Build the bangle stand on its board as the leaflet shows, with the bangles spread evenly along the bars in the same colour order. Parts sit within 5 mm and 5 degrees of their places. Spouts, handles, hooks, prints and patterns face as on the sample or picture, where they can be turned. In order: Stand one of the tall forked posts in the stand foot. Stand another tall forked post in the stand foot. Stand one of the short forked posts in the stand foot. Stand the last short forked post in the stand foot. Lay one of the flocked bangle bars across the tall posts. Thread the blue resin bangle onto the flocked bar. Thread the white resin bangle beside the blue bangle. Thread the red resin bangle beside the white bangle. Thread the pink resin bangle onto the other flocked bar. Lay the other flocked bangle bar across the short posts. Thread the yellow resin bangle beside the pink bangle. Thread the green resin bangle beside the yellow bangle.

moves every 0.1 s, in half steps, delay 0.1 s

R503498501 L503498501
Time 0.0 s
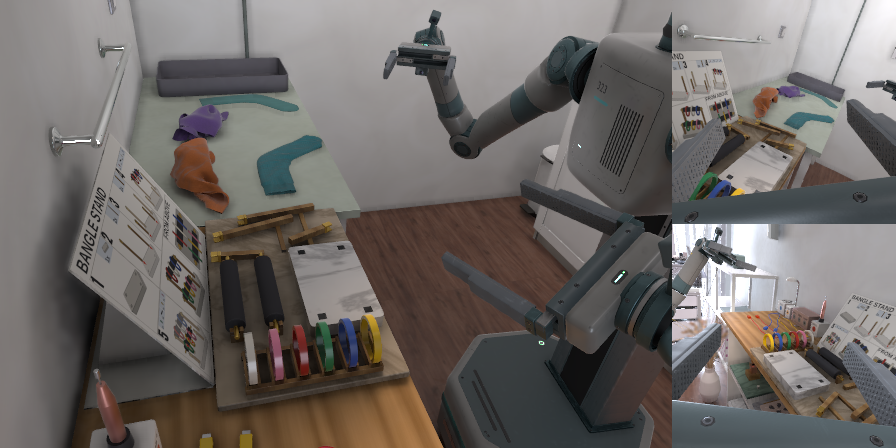C533 R550587536474507404404502526128e611655607 L548580374442507581572459555128e633642343

B501497505
B503489517
B507478533
B510468548
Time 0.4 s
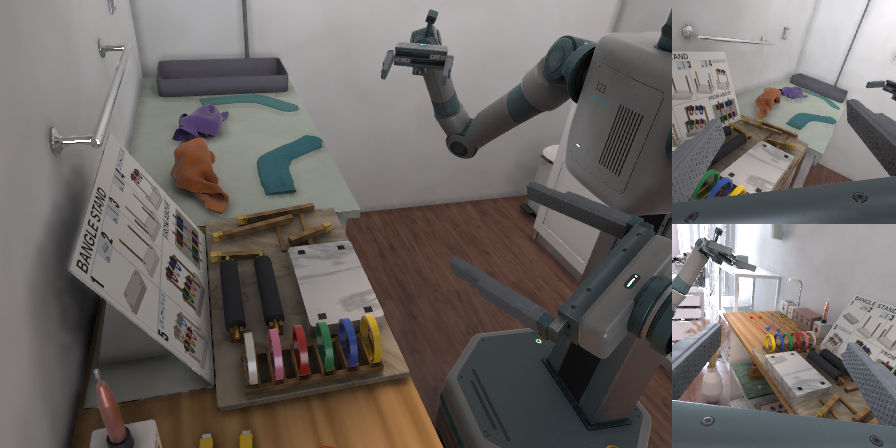C533 R547587534477507403403501523128e608655608 L551580372439507579571458557128e635642344

B513460560
B515455567
B515454570
B515456568
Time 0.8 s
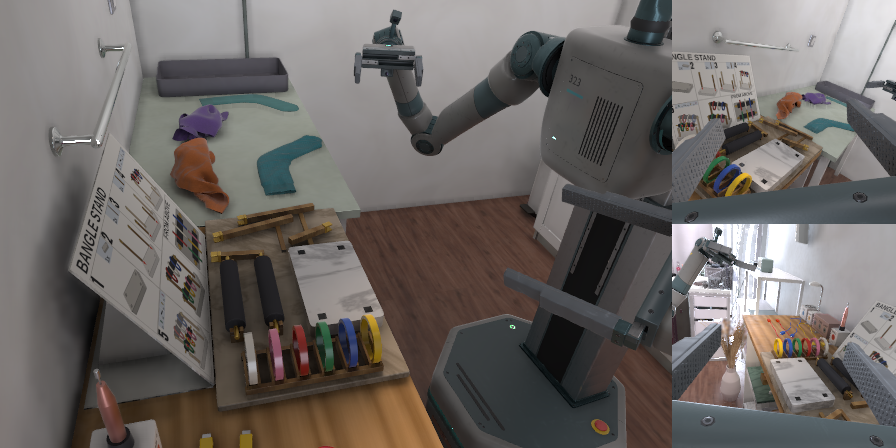C533 R531587528495507400400502505128e580655610 L564580369426507567559459569128e651642355

B513461562
B511467551
B508476537
B504487520
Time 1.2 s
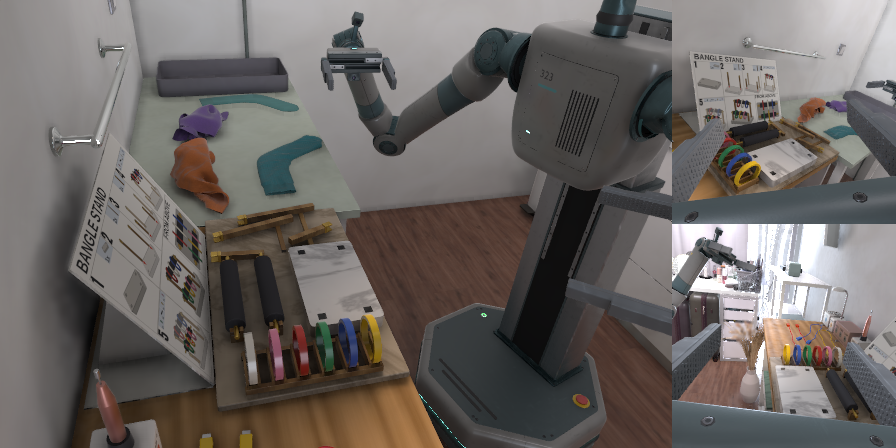C533 R517588519512507401401502488128e550655607 L576580367416507554546458578128e666642369

hold
hold
hold
hold
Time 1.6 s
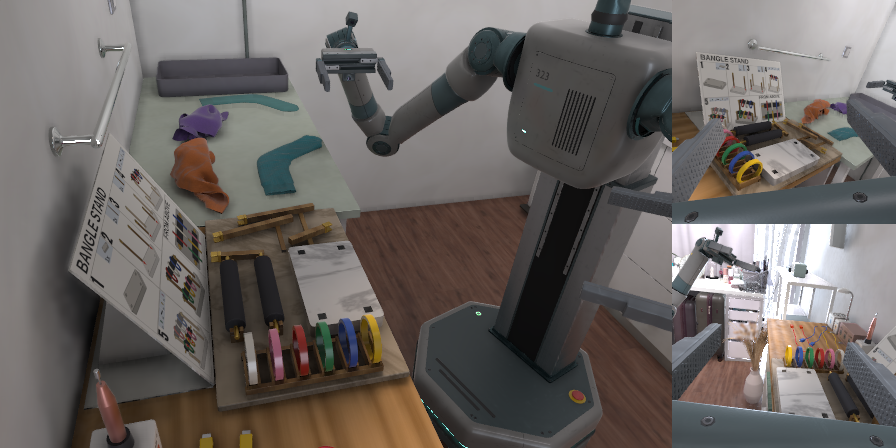C533 R517587517514507401401501486128e544655606 L579580367415507552545458579128e669642372

hold
R499500503
hold
hold
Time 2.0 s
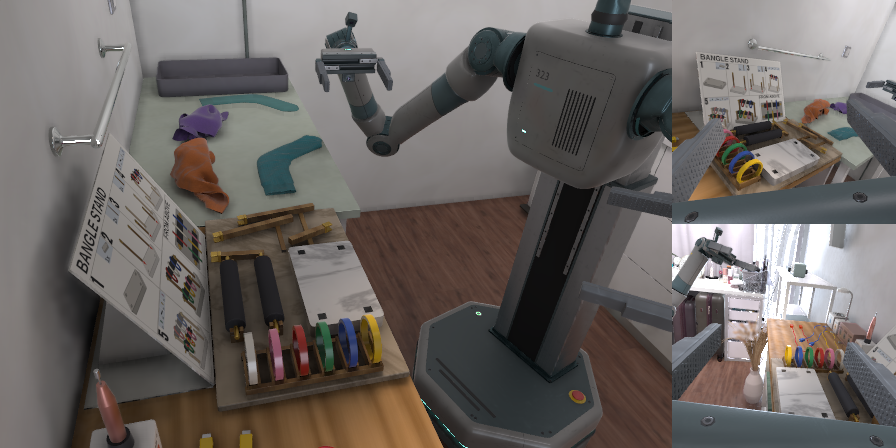C533 R516587517514507401401502486128e545655606 L578580367415507552545458579128e669642372

R497502499504502498500 L497502504498502501500
R492508497509504495500 L490508507494506501500
R483518493520510490500 L477518512489514501500
R477526489527514486500 L463526516483520502500
R470534486534516483500 L448536522478524500500
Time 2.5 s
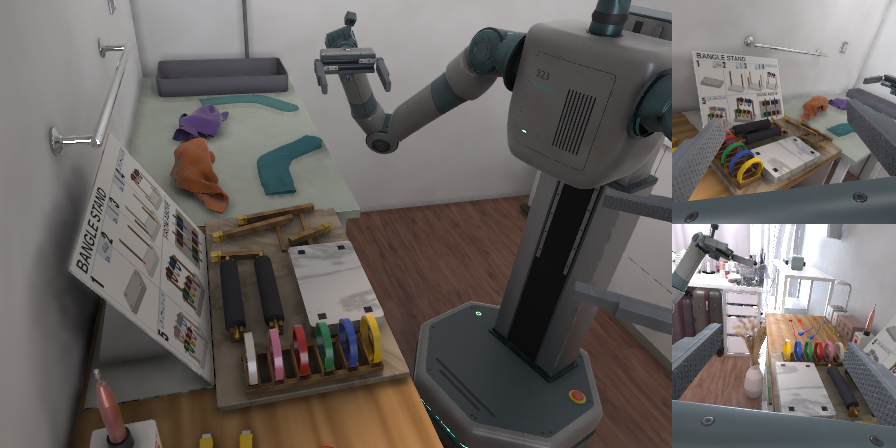C533 R515589516512512401401505489128e543653608 L577582368417508555548461579128e667642372

R466538486535518480500 L436546528473528500490
R462540483537518479500 L424554532471530501500
R462540483538520481500 L414560534471532501491
R460542482539520480500 L408564535471532501500
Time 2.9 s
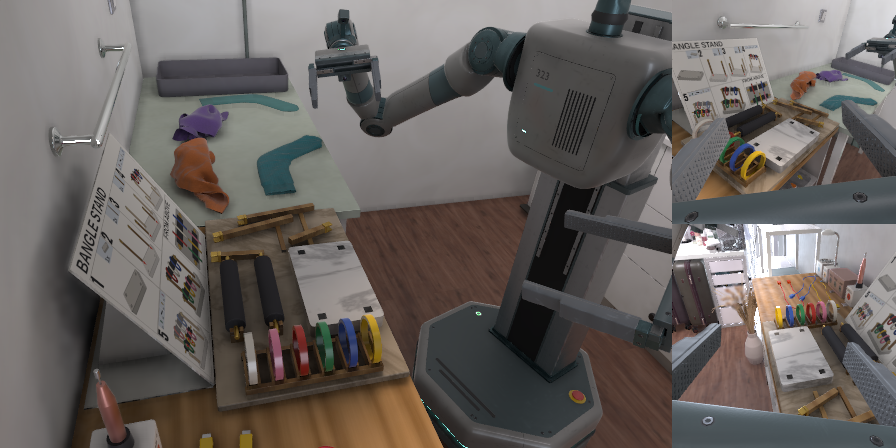C533 R509596513504531405402518501128e538642617 L566590372427517566561473574118e656639370

R459544480538520481491 L404564535471530501491e419466494
R456548480538518481500 L404566535470530502500e419460494
R453550479538518481485 L405564534470530502500e421454495
R451552478538518481500e436446463 L411564532471530501500e422446492
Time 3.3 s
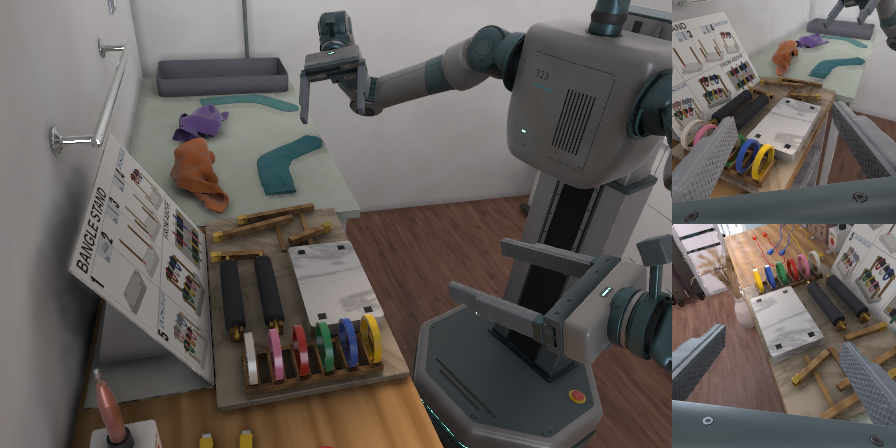C533 R501604509499553415405527518119e529628620 L548601378441529576575486564100e641634369

R449554474538520481484e435462443 L415560527472528503500e425442493
R445556472538520481500 L429552523476524501500e430448499
R442558469538520481483 L442542518479520502500e438454502
R441562467538518481500 L460528514485514501500e453466504
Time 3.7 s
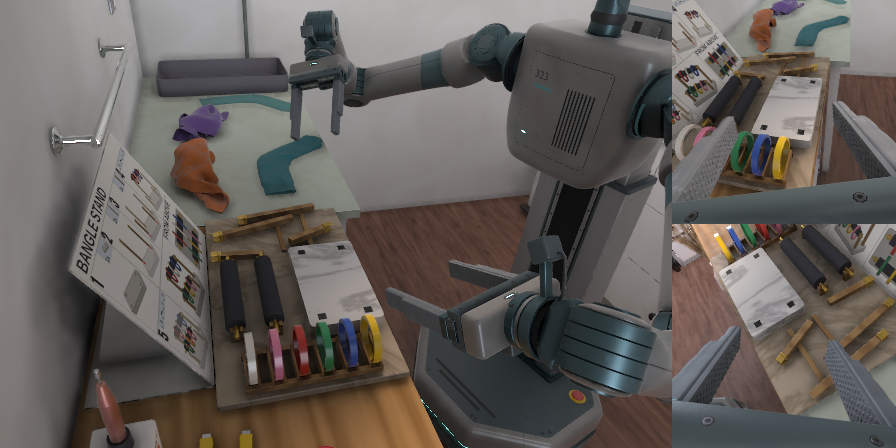C533 R491614505498571430412532535089e518619612 L533613383455541580586496550100e628624368

R437564464538518481483 L475518508489510501500
R436564463538518481500 L488508504
R436564463538518483485e451466406
R440562465538520483500e451446417
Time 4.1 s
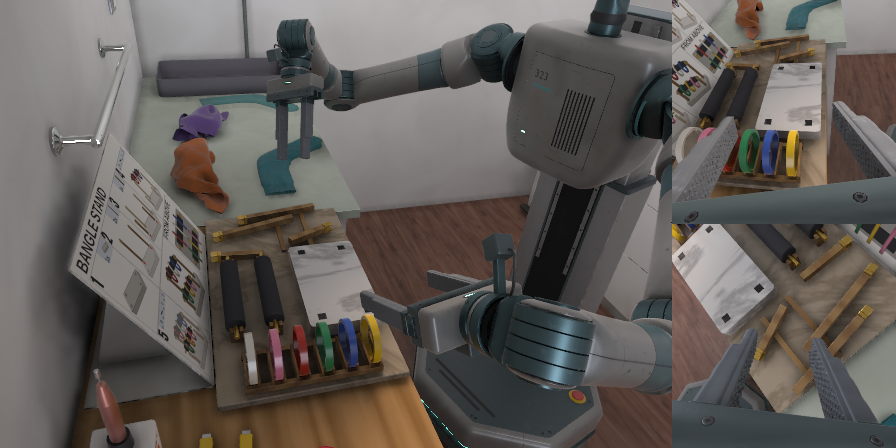C533 R480626498502586448421533552055e509617596 L527617385462547580590500544100e621620369

R442556469538520483494e454434422
R448552472538520481500e458434416
R451548473538518481500e463436409
R454542476538518481500e468436402
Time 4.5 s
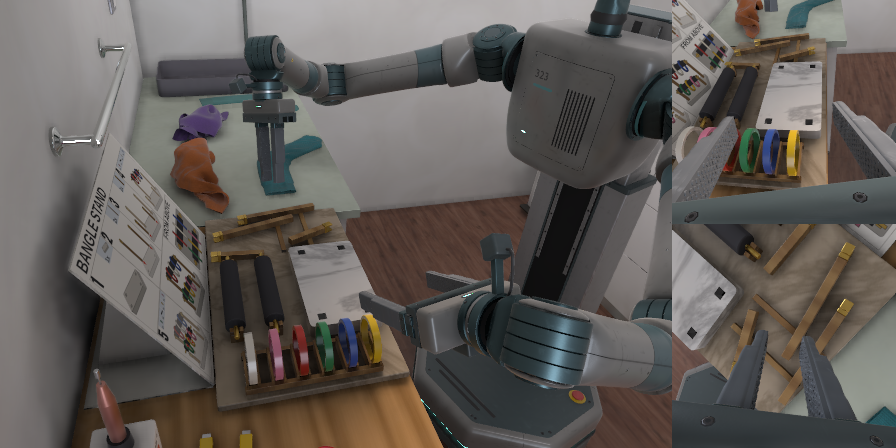C533 R469637492508595470432527568034e500607581 L526617385461547579590500544100e621620369

R460538478536518482500e472434395
R463532480537518484500e478432390
R466530481537518484500e486434379
R467526483537518484500e496444363
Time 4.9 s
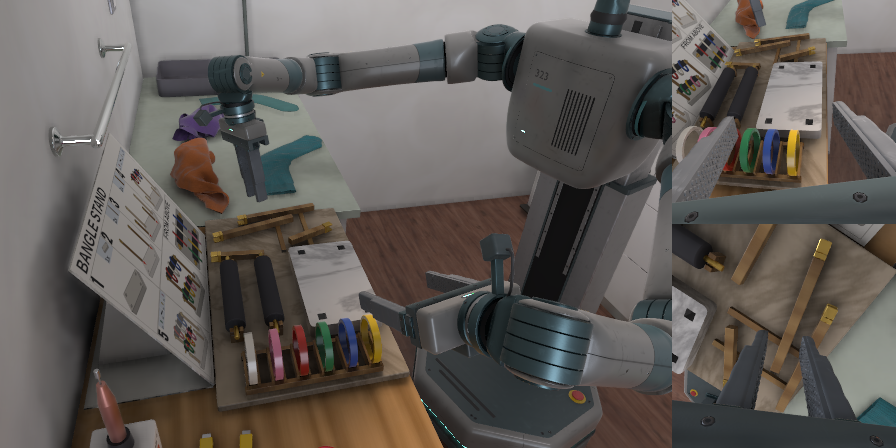C533 R461644488518598491443518580034e495595564 L526617385461547579590500544100e621620369

R470524486535518485500e507458353
R478528488529516487500e516482358
R489536492526512489500
R501540497516508492500
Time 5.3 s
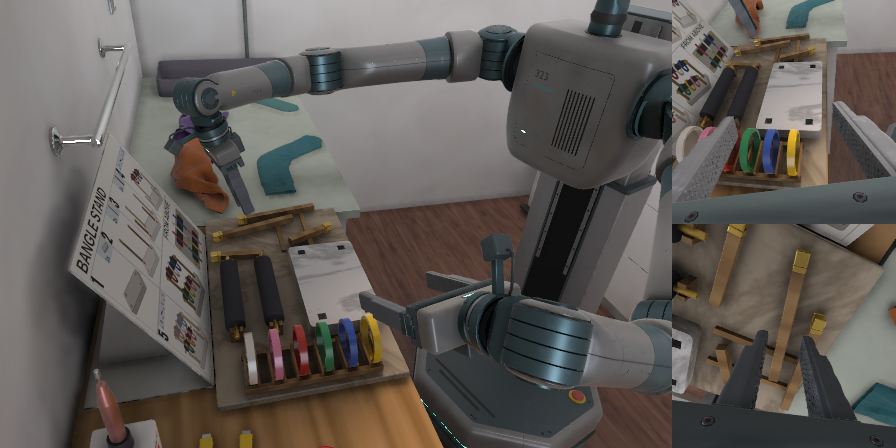C533 R455649485528595509454505588034e496587541 L526617385461547579590500544100e621620369

R508538503
R510526506
hold
hold
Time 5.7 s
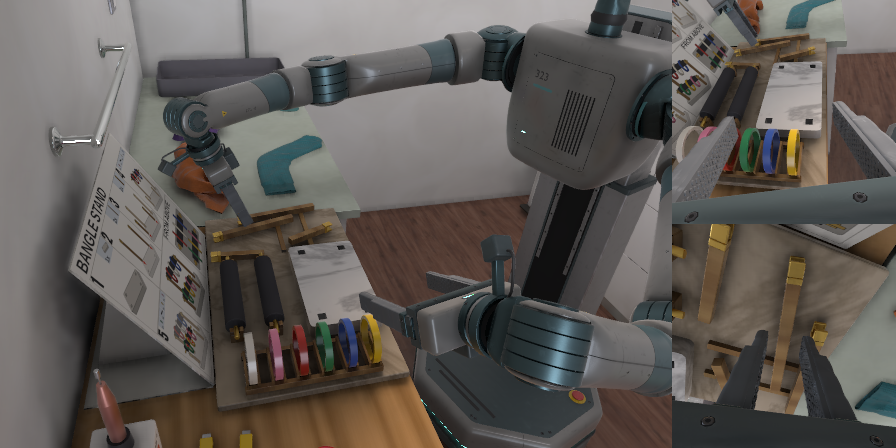C533 R455656485533593515457500590034e498589531 L527617385461547579590500544100e621620369

hold
hold
hold
hold
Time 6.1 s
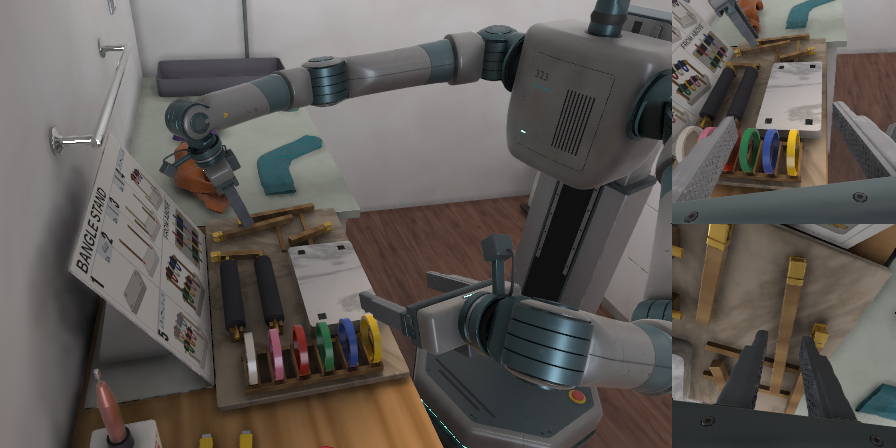C533 R455656485532593515457500590034e498590532 L527617385461547579590500544100e621620369

R506498504 L503496505
hold
hold
hold
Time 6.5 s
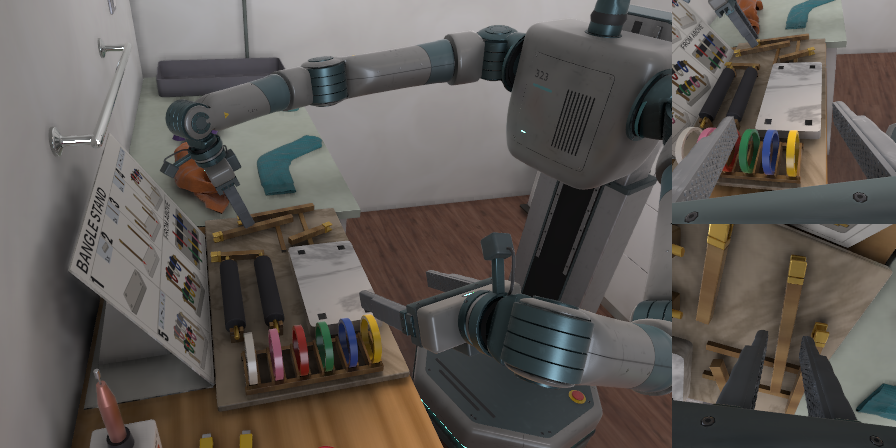C533 R456656485532593515457500590034e498590532 L527617385461547579590500544100e621620369

R504504504500500500492
R507514505
R513528507
R516536510
R516536510
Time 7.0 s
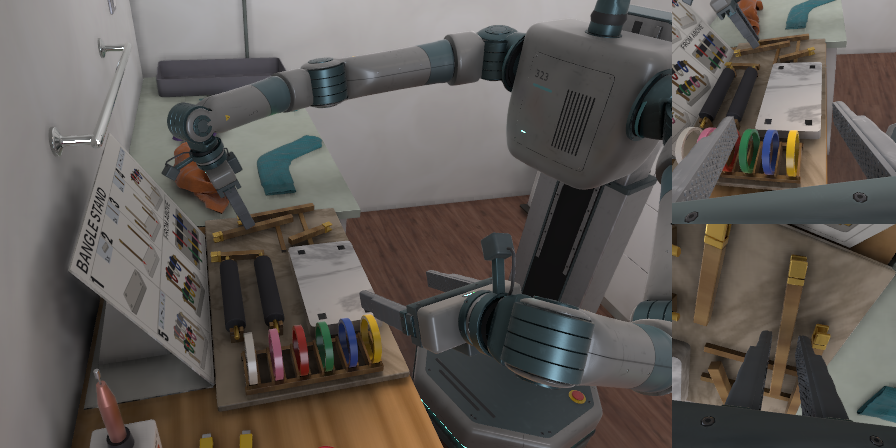C533 R456659485532593515457500590026e498591533 L527617385461547579590500544100e621620369

R513526507
R508514503500500500500
hold
hold
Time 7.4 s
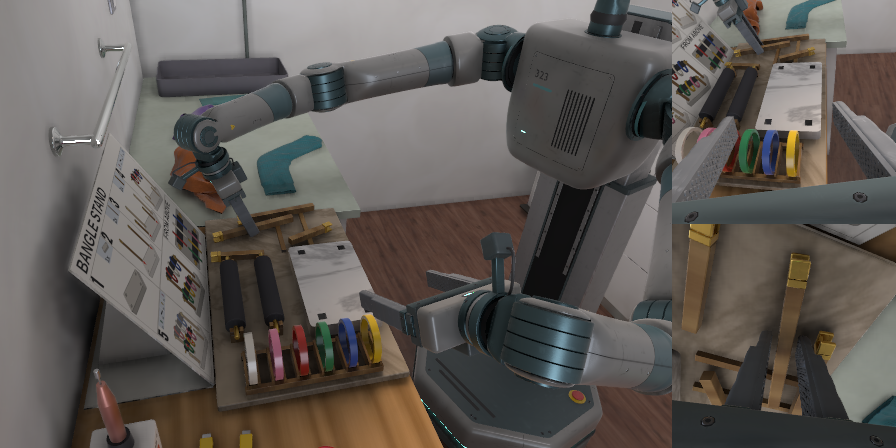C533 R458664486532593515457500590026e497595536 L527617385461547579590500544100e621620369

R504498503500500500474
hold
hold
hold
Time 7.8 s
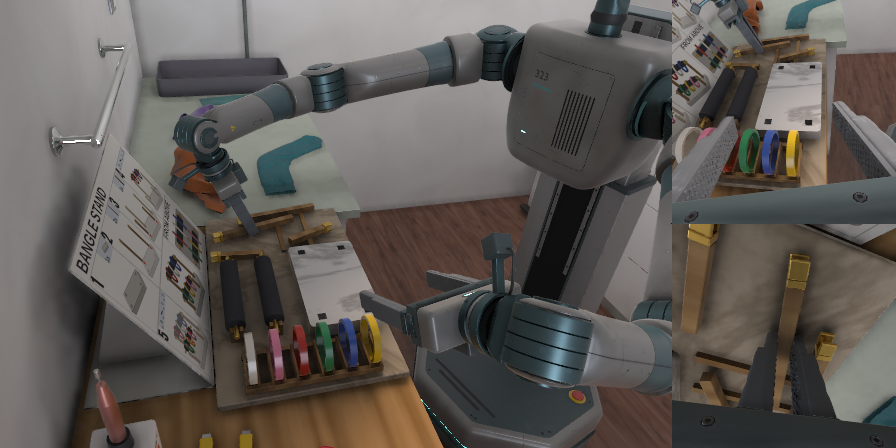C533 R458664486532593515457500590014e498595536 L527617385461547579590500544100e621620369

R502496504
R502488504
R503476501501500502500
R507462492497500508500
R512450480496500513500
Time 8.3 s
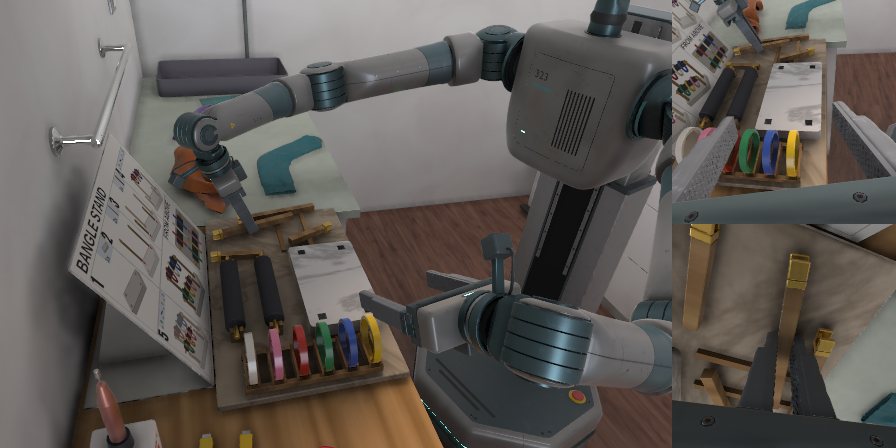C533 R458662486532593516457500590014e497594536 L527617385461547579590500544100e621620369

R519446466490502525500
R526444453488504533500
R529446447485504537500
R532446444484504539500
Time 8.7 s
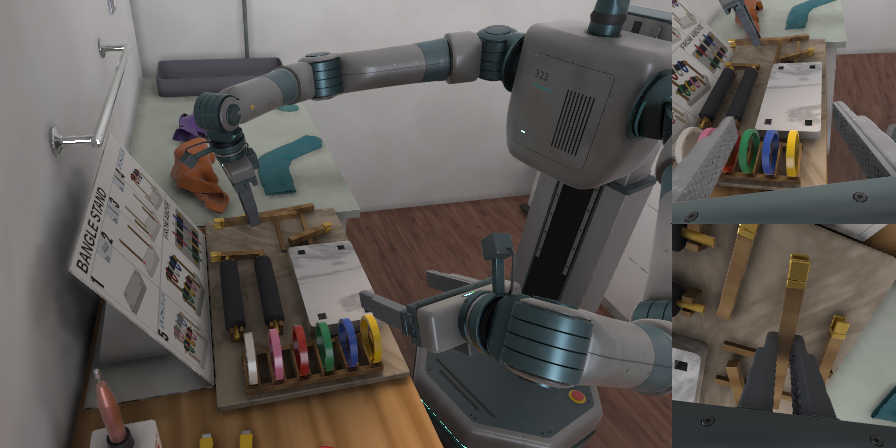C533 R461653480516598510458497591014e495591545 L527617385461547580590500544100e621620369

R531446442484504539500
R533448436484504539500
R535450435484504539500
R537456432484504539500
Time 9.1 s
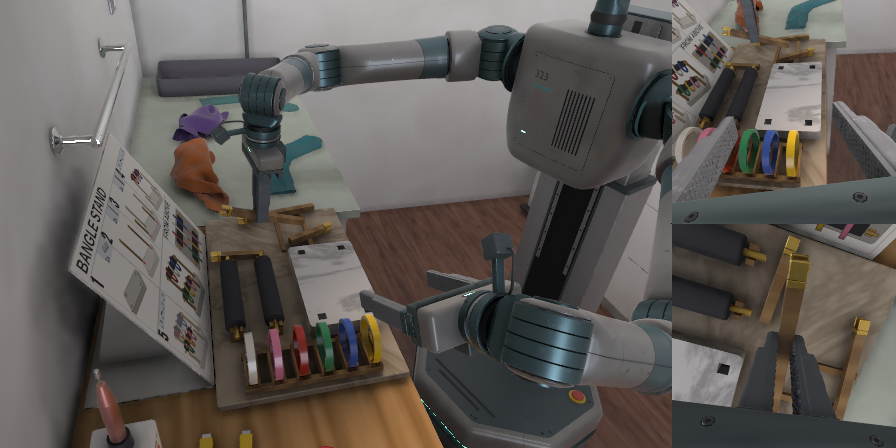C533 R467644469491600501461496592014e494587551 L527617385461547579590500544100e621620369

R540460428484504539500
R544464424484504539500
R548468418485504541500
R551472414485504541500
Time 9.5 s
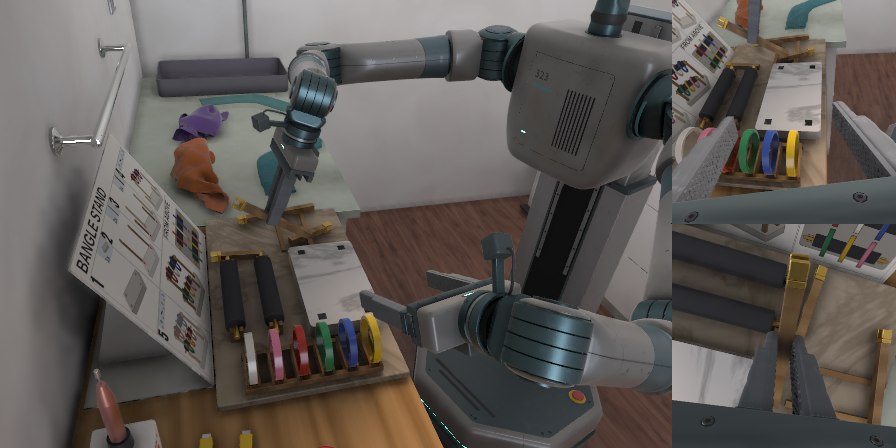C533 R474637456467594492465496593014e495585547 L527617385461547579590500544100e621620369

R554474412485504541500
R554476412485504541500
R555476414485504541500
R553476418485504541500e527486403
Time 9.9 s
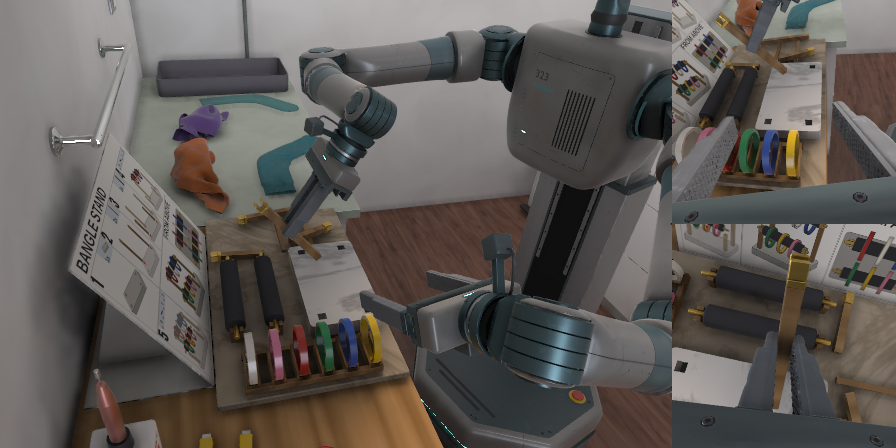C533 R483633440444581485468496595014e497585534 L527617385461547579590500544100e621620369

R549478424484504539500e532466403
R543478429485504541500e534444407
R537478436487504540500e539442409
R534480443487502540500e545456408
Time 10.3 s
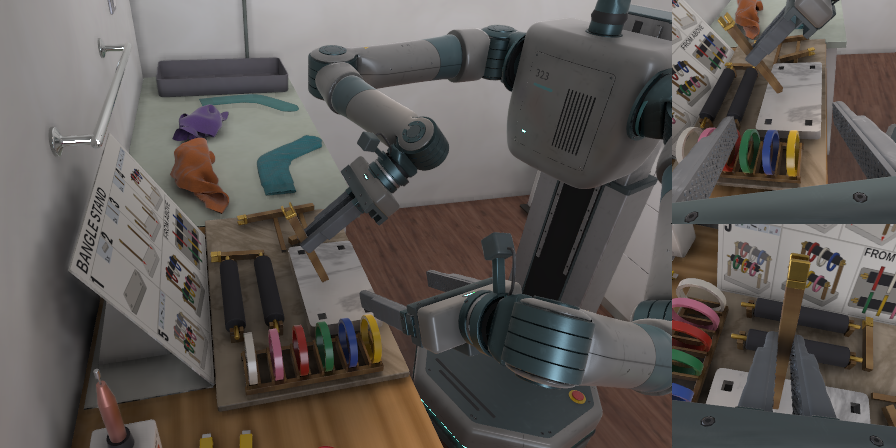C533 R491629426425563480472497596014e502580517 L527617385461547579590500544100e621620369

R531478446484504539500e551462409
R531480451484504539500e554470412
R527494460488502533500e555476418
R521508471490502525500e549484433
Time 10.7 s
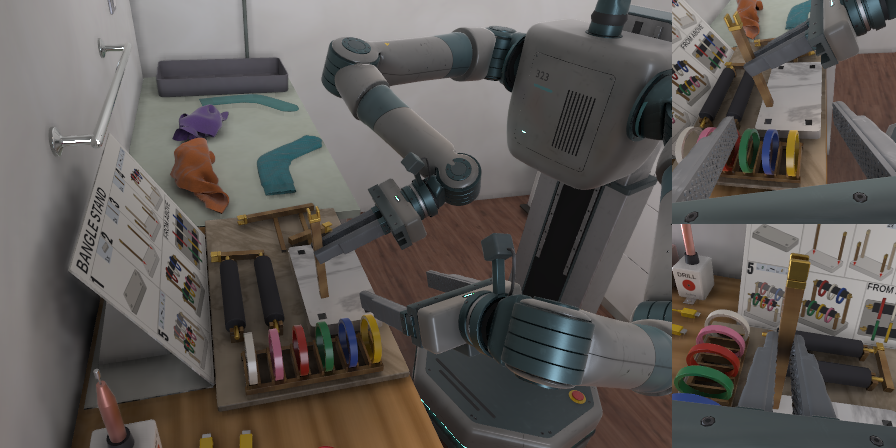C533 R497627416412541477475499597014e511572500 L527617385461547579590500544100e621620369

R512520485494500514500e532496457
R504522496e520498474
R501518502
R500508504
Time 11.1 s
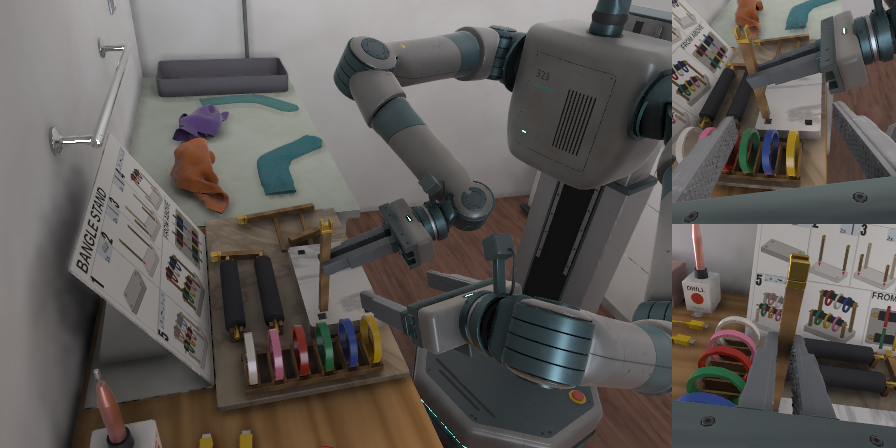C533 R499630412408532476475500597014e518570491 L527617385461547579590500544100e621620369

hold
R502498504500502500500
hold
hold
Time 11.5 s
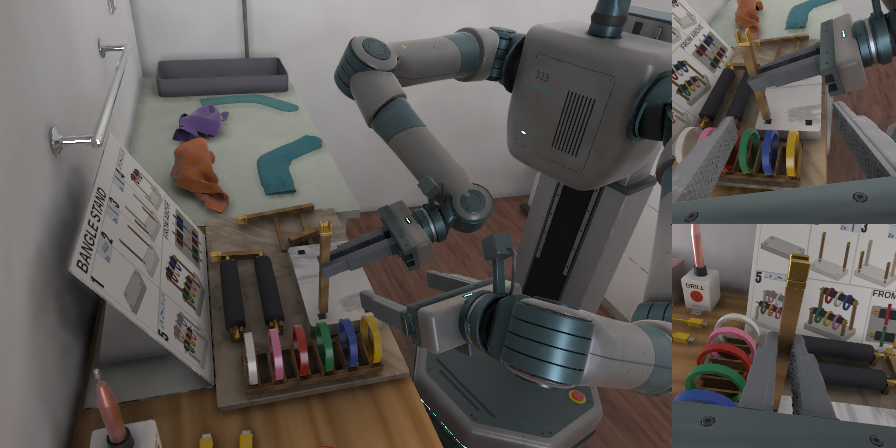C533 R499631413408532476475500597014e518570491 L527617385461547579590500544100e621620369

R500506504e505500493
R500514504501500502500e508502489
R500522504e510498488
R502524504e510502488
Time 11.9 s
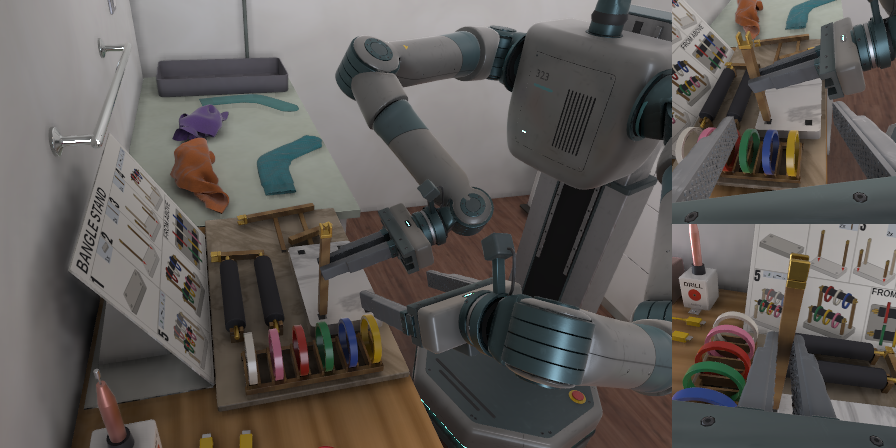C533 R499632413408532477476500597014e519570490 L527617385461547579590500544100e621620369

R501522502e510504488
R499518503e505510493
Re501514497
hold
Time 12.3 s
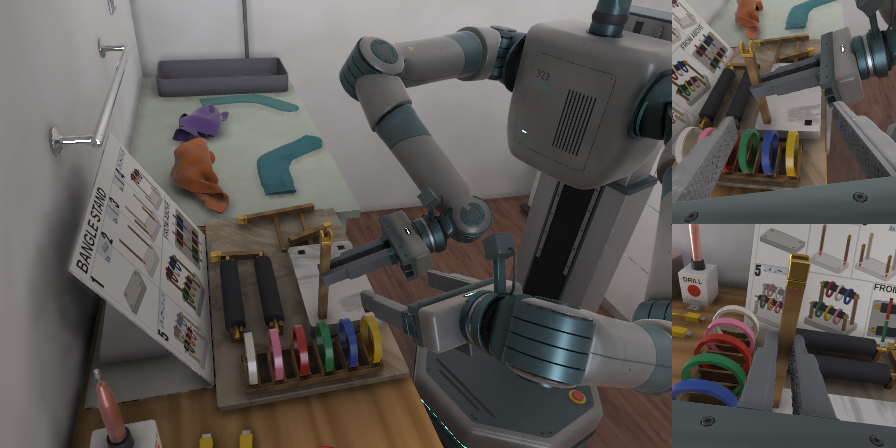C533 R499635413408531477476500597014e520570488 L527617385461547579590500544100e621620369

hold
hold
R499510503
R499512503
R497518504
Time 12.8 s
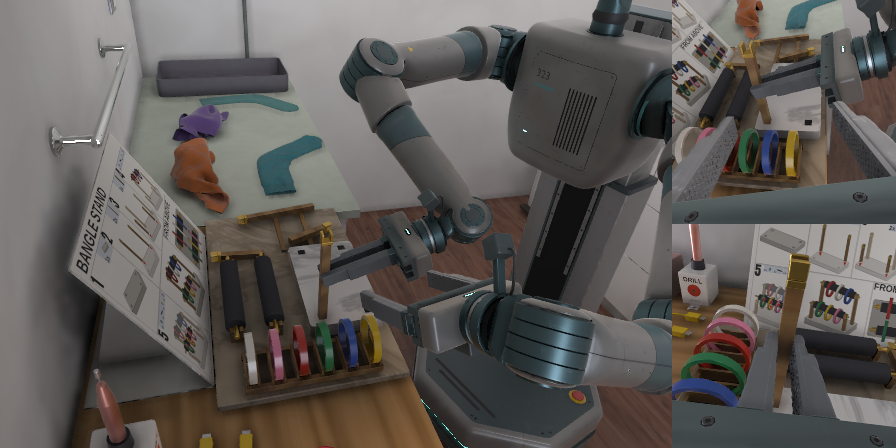C533 R499636413408531477476500597014e520570488 L527617385461547579590500544100e621620369

R497526504
R495534503
R495540503
R494542501
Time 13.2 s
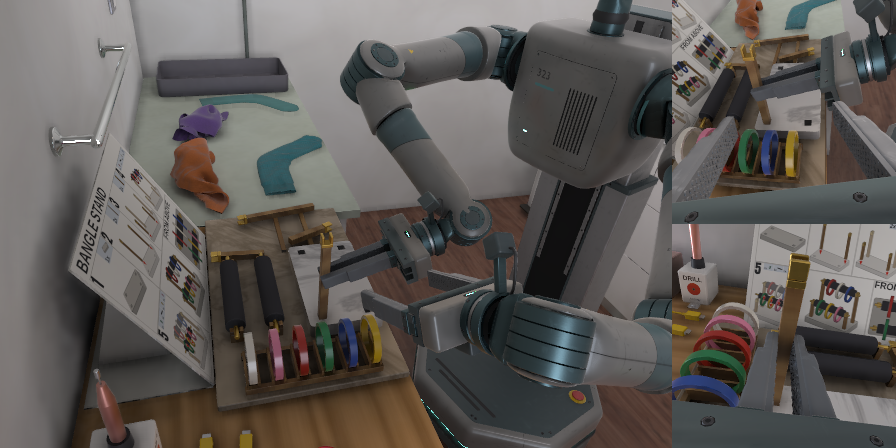C533 R499637413408530477476500597014e520572488 L527617385461547579590500544100e621620369

R494538501
R495530503
hold
hold
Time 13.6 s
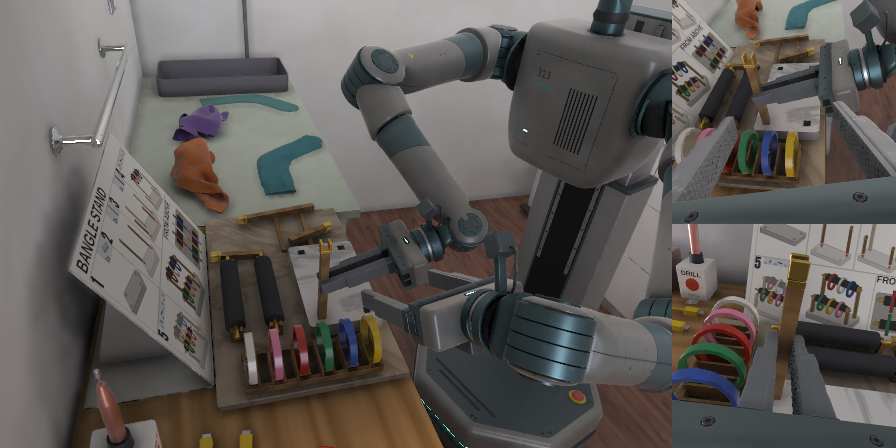C533 R499640413407530477476500597014e521574487 L527616385461547579590500544100e621620369

hold
hold
R495522503
R496516502
R499508503
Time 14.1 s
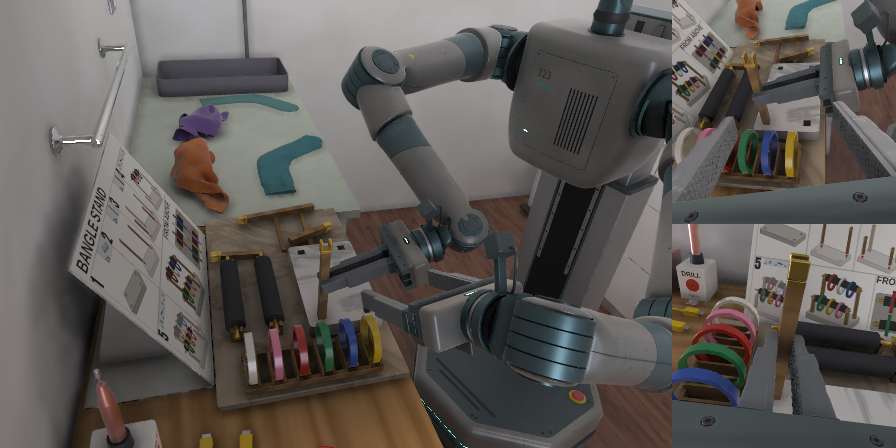C533 R499640413407530477476500597014e521574487 L527617385461547579590500544100e621620369

R499502503503500496527
R500500504501500497500 L501496502
hold
hold
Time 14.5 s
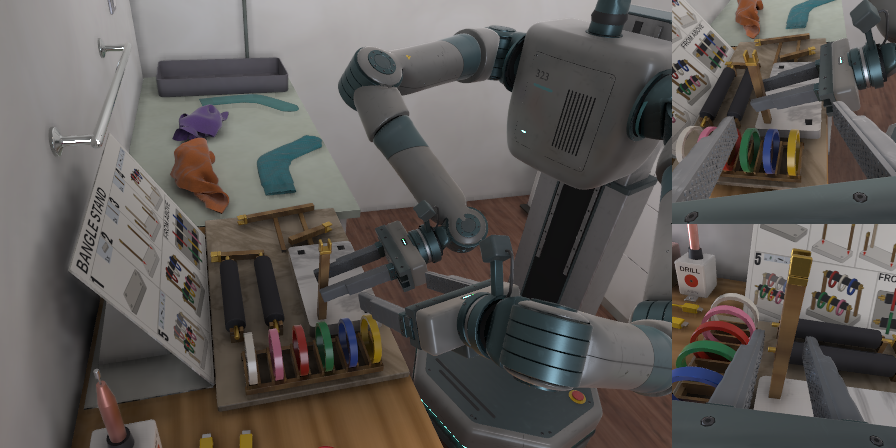C533 R498641413408532477476499597041e520574488 L526617385461547580590500544100e621620369

R506494504
R512496505e509488491
R521494507e513480487
R536494518502498495500e512468489
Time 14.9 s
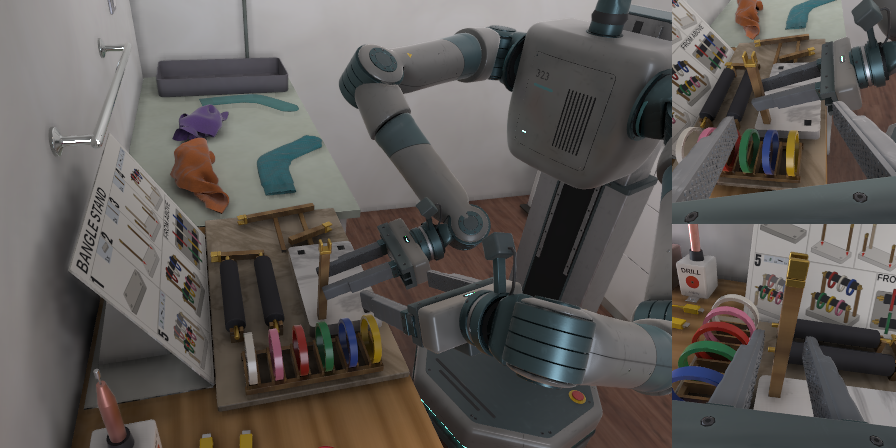C533 R499640413408532477476500597041e520573488 L527617385461547579590500544100e621620369

R542494530504498489500e501470502
R537502546508498476500e481470525
R523508558512500467500
R511514566513500460500
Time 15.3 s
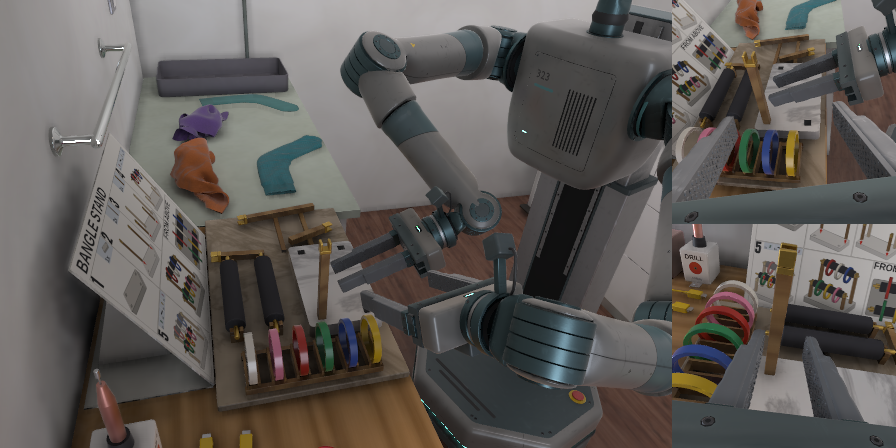C533 R506640418411540477474499597041e521567488 L527616385461547580590500544100e621620369

R506516569512498458500
R501516573512496458500
R494516577514496457500
R479516587514498457500
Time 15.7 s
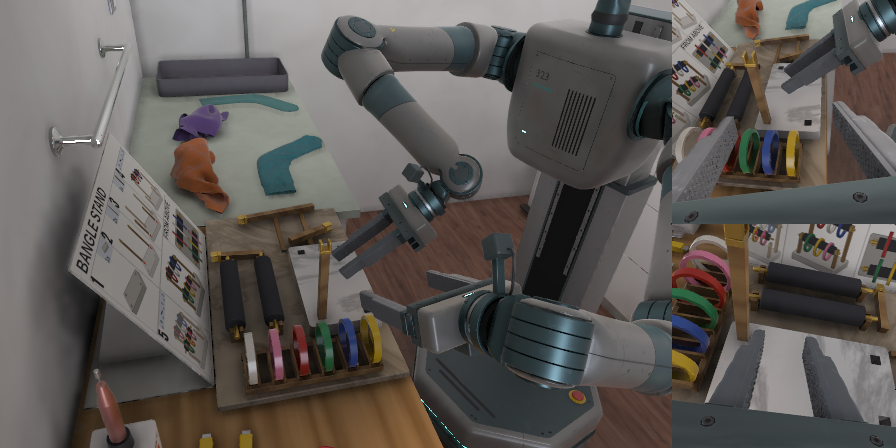C533 R507643430425563480472498596041e511563501 L527617385461547580590500544100e621620369

R465514594514498457500
R452516605514498457500
R445516608514496457500
R440516611514496457500
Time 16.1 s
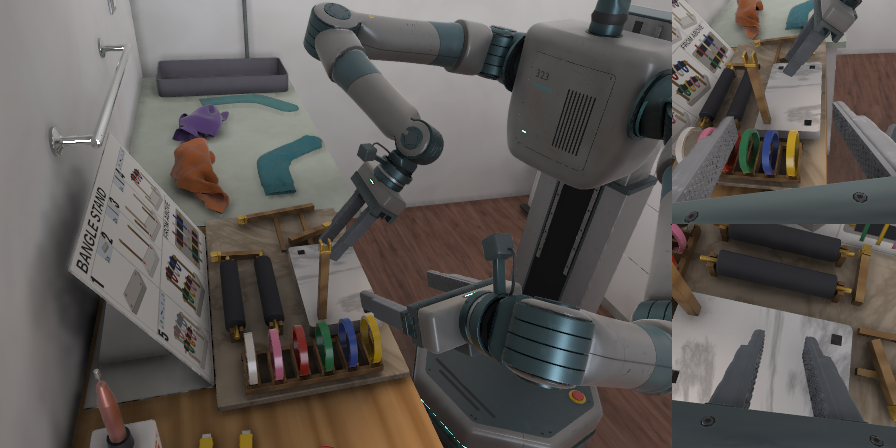C533 R500646447444582486470496595041e501561524 L527617385461547579590500544100e621620369

R438514612512498458500
R440514611513498460500
R440512613513498460500
R443510609515496459500e497510596
